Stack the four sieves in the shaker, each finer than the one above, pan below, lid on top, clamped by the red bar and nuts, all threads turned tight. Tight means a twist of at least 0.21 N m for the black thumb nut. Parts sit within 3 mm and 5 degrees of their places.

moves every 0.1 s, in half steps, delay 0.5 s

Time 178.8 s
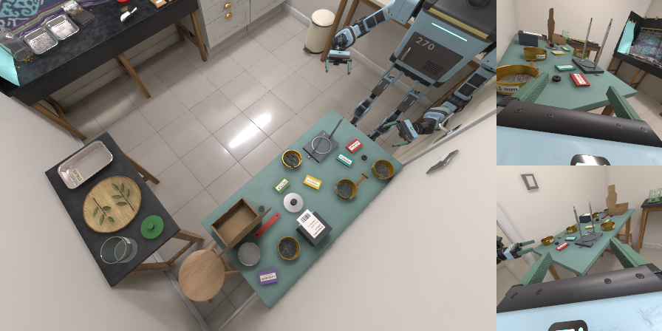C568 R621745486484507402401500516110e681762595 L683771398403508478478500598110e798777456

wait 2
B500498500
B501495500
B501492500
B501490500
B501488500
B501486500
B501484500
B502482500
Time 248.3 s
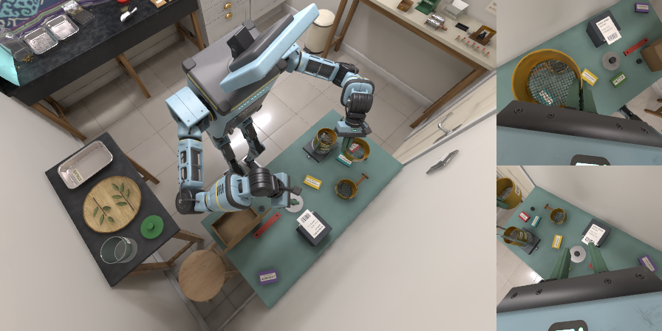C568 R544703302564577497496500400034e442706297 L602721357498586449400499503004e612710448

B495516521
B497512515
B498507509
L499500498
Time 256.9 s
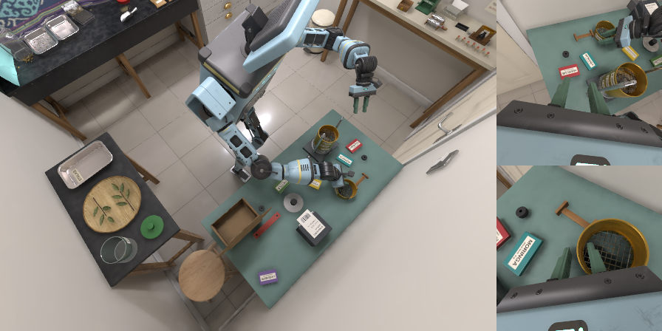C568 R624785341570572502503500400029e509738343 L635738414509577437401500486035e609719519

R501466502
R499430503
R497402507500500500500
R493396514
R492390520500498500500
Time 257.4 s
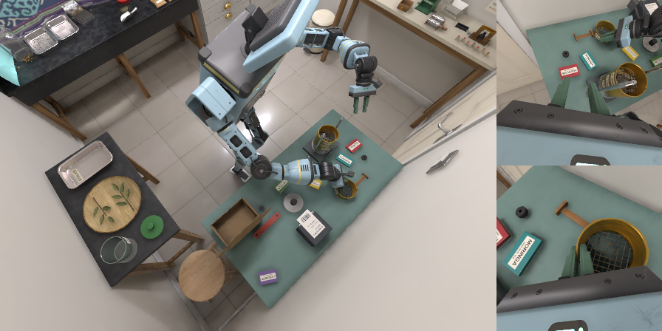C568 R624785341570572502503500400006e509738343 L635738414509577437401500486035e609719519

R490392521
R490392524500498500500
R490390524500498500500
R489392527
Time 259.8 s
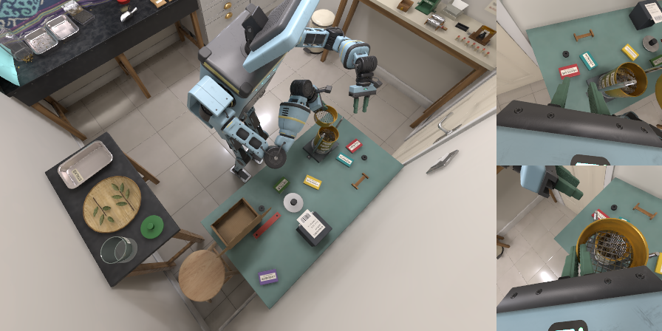C568 R589731417569572507510500400005e523723349 L635738414509577437401500486035e609719519

hold
hold
hold
hold
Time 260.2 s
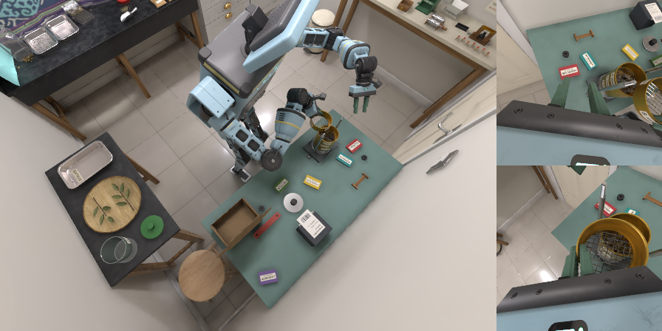C568 R589743418569572508511500401005e519731349 L635738414509577437401500486035e609719519

R517500482
R535502462
R544502454
R542504455
R531510464
R520518477
R509522489
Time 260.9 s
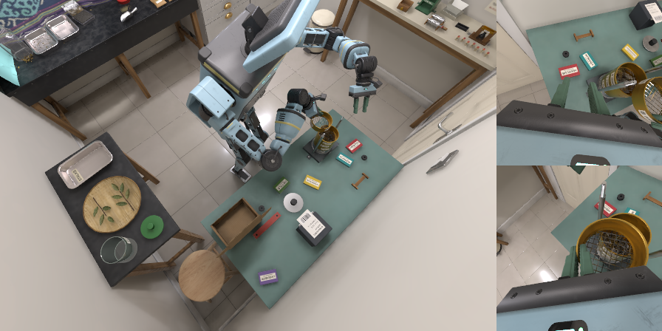C568 R590743417569572508511500401005e519731348 L635738414509577437401500486035e609719519

R502520496
R500510500
hold
R500500500
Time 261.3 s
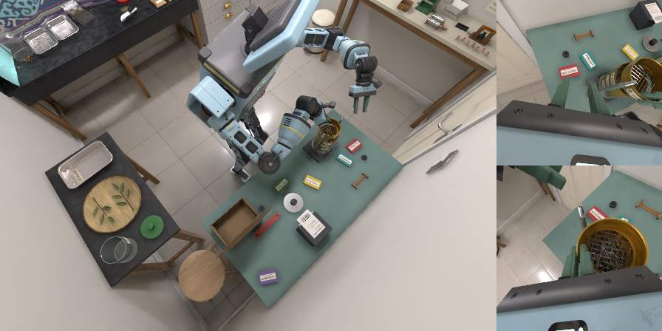C568 R599745407569572508511500401005e516730345 L635738414509577437401500486035e609719519

hold
R500500500500500500522
hold
hold
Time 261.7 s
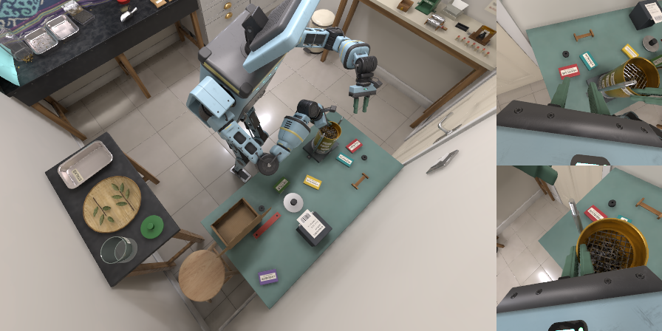C568 R600749406569572508511500401005e515732344 L635738414509577437401500486035e609719519

hold
R497496499
R482474498
R462452494500500500509
R440446483500502500500
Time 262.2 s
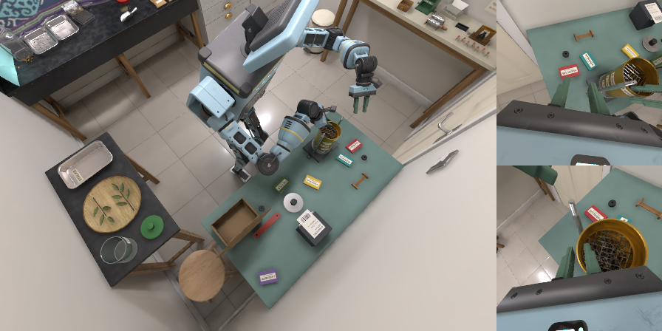C568 R600749406569572508511500401026e515732344 L635738414509577437401500486035e609719519

R425456471499504503522
R417480455499506503500
R418502439499506503504
R430522424501508504500e417508440
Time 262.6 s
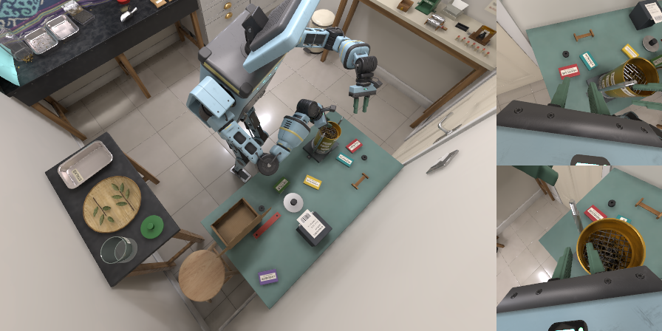C568 R598746406569572508511500401027e515731344 L635738414509577437401500486035e609719519

R445532414501508504500e406506443
R456538409499508503500e398506448
R464540406499508503500e396502457
R466544407499508503500e396498464
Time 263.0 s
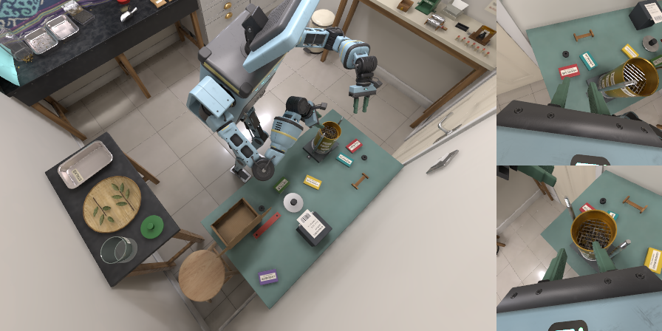C568 R583737400569572506508500400049e509729336 L635738414509577437401500486035e609719519

R468544406499508503500e398494470
R468544406499506503500e401488475
R468542406501506502500
R468542406501508502500
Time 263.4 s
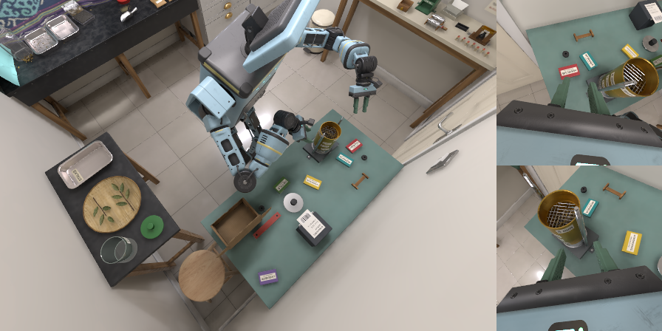C568 R570743382567574502503500400053e489730324 L635738414509577437401500486035e609719519

R468542406499508503500
R468542406499508503500
R468542406499508503500
R469544408499508503500
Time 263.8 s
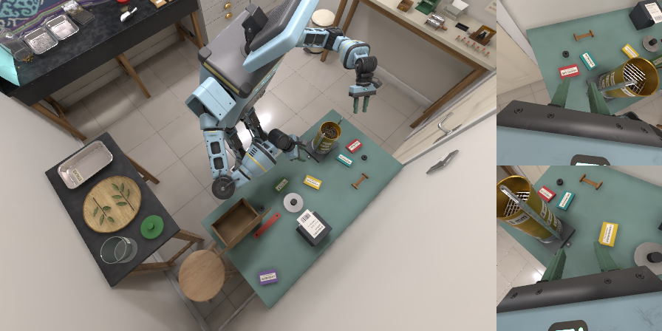C568 R563753361566575498497500400053e466729317 L635738414509577437401500486035e609719519

R467542409499506503500e456474499
R471536418499506503500e466476499
R477530434500506500500e477484501
R485518460500504500500
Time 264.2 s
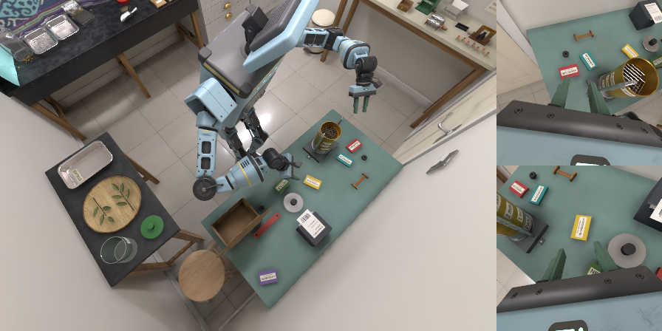C568 R556762340564576495492500400053e448725315 L635738414509577437401500486035e609719519

R493510483
R498502494
hold
hold
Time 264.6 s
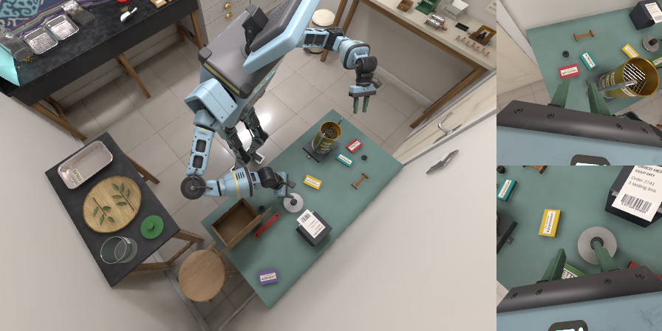C568 R549771321562578492487500401053e439720315 L635738414509577437401500486035e609719519

hold
hold
R513516494
R525534488
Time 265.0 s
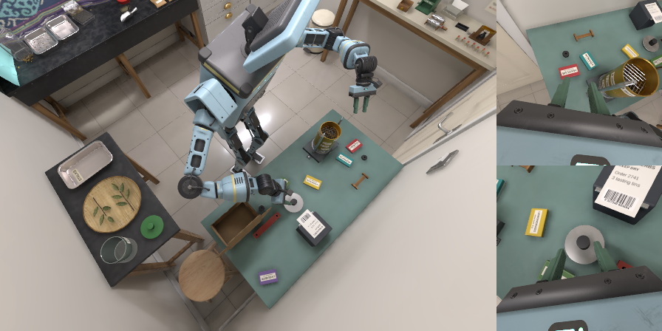C568 R547774315562578491485500401053e437718316 L635738414509577437401500486035e609719519

R528544488
R524542489
R520536494
R517530496
R509518499
hold
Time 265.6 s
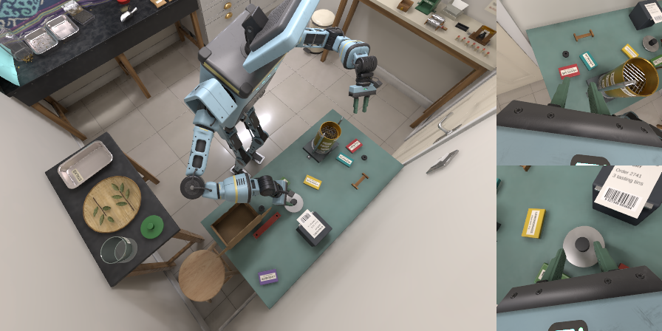C568 R550777314562578491485500401053e439721316 L635738414509577437401500486035e609719519

hold
R500500500498500501460
R500500500498500501460
R500500500500500500460
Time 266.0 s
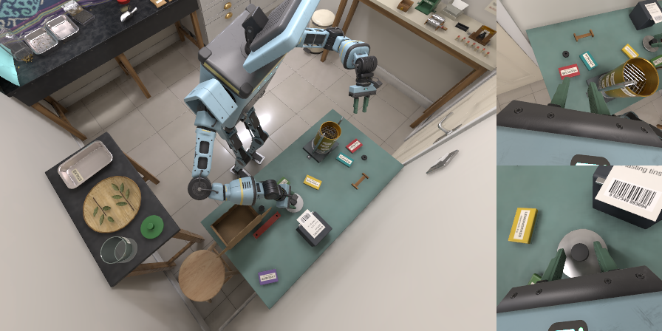C568 R554785312562578491485500401053e445726317 L635738414509577437401500486035e609719519

R500500500500500500468
hold
R500500500
hold
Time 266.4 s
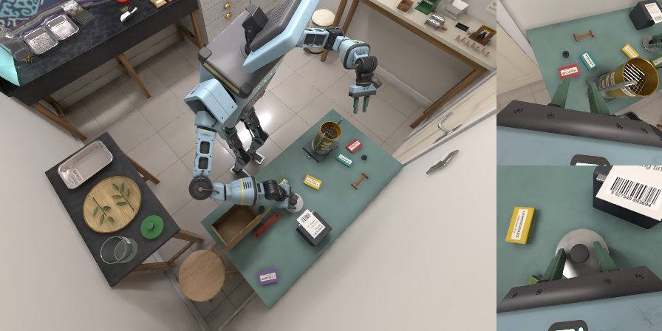C568 R555786312562578490485500401045e445727317 L635738414509577437401500486035e609719519

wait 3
R499468503
R501436509
R505422535
R509428567502498499500
R509436585e518492495
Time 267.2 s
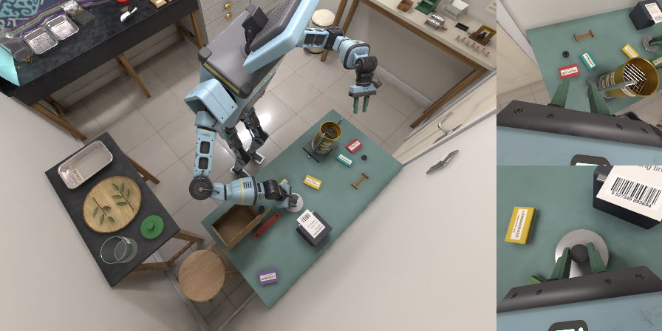C568 R555786312562578490485499401031e445727317 L635738414509577437401500486035e609719519

R509444593500498500500
R510450597
R512450596500498500500
R512450596
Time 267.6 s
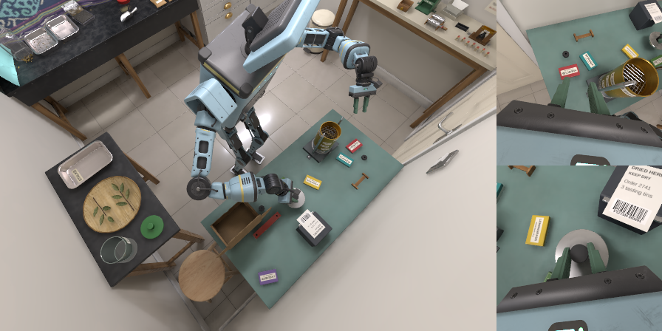C568 R555773318562578490485499401031e444723316 L635738414509577437401500486035e609719519

R512450596501498502500
R510450597e581508506
R510448597500498500500
R512450596
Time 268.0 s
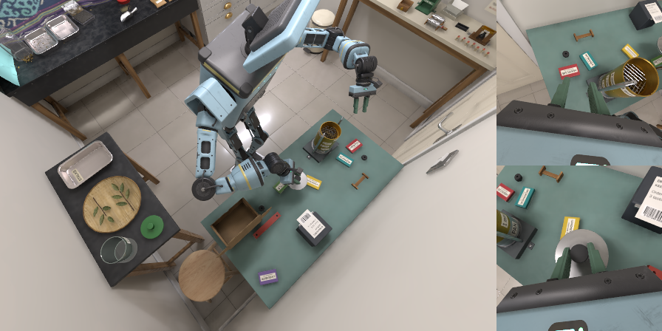C568 R557761338562578491486500401031e450724315 L635738414509577437401500486035e609719519

R512450596500498500500
R510450594500496500500
R510450597e613470535
R513450598e615432531
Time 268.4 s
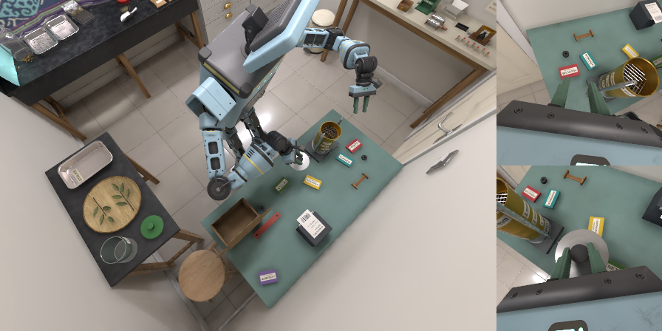C568 R559750359562578492487500401031e465727316 L635738414509577437401500486035e609719519

R518452594500498500500e608408536
R538464585e595420544
R562480571503496501500e575454551
R584504540503496501500
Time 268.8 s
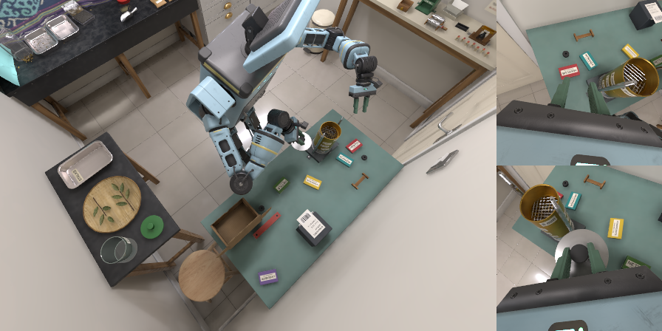C568 R562739380562578493489500401031e488728322 L635738414509577437401500486035e609719519

R593522510502496499500
R580526494501496497500
R561522490499496498500
R536514493
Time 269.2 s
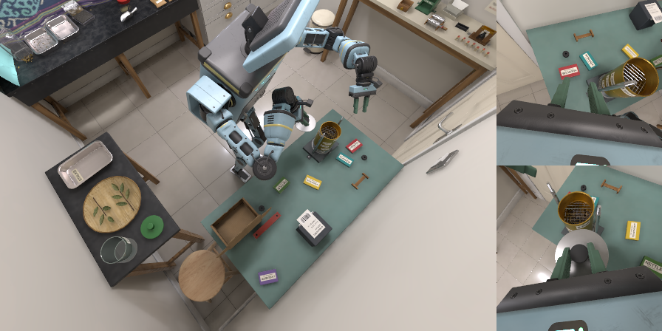C568 R568730400562578494491499400031e512711331 L635738414509577437401500486035e609719519

R516508494
hold
R501500497
hold
